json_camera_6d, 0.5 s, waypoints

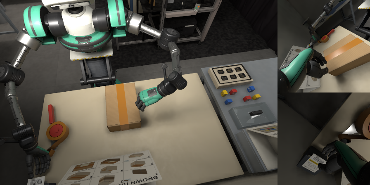R -488 381 729, 15 97 -19, -7 20 98, 35, tips 15 22 125, 21 71 125, 4 72 125, -12 73 122, -27 75 109. L 26 52 773, -14 51 85, 97 -12 23, 12, tips 15 -33 124, 21 -61 125, 4 -61 126, -12 -61 122, -28 -63 109. Base. Camera 1711, 0 -51 -86
{"right": {"position": [-0.488, 0.381, 0.729], "rotation": [-0.986, 0.137, -0.094, -0.065, 0.198, 0.978], "gripper": 0.035, "thumb": [0.015, 0.022, 0.125], "index": [0.021, 0.071, 0.125], "middle": [0.004, 0.072, 0.125], "ring": [-0.012, 0.073, 0.122], "little": [-0.027, 0.075, 0.109]}, "left": {"position": [0.026, 0.052, 0.773], "rotation": [-0.220, -0.850, 0.480, 0.966, -0.120, 0.230], "gripper": 0.012, "thumb": [0.015, -0.033, 0.124], "index": [0.021, -0.061, 0.125], "middle": [0.004, -0.061, 0.126], "ring": [-0.012, -0.061, 0.122], "little": [-0.028, -0.063, 0.109]}, "base": [0.000, 0.000, 0.000]}

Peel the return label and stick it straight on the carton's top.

{"right": {"position": [-0.485, 0.394, 0.731], "rotation": [-0.986, 0.137, -0.094, -0.066, 0.198, 0.978], "gripper": 0.035, "thumb": [0.015, 0.022, 0.125], "index": [0.021, 0.072, 0.124], "middle": [0.004, 0.072, 0.125], "ring": [-0.012, 0.073, 0.122], "little": [-0.027, 0.075, 0.109]}, "left": {"position": [0.026, 0.052, 0.773], "rotation": [-0.220, -0.850, 0.479, 0.966, -0.120, 0.230], "gripper": 0.013, "thumb": [0.015, -0.033, 0.124], "index": [0.021, -0.060, 0.125], "middle": [0.004, -0.061, 0.126], "ring": [-0.012, -0.061, 0.122], "little": [-0.028, -0.063, 0.109]}, "base": [0.000, 0.000, 0.000]}
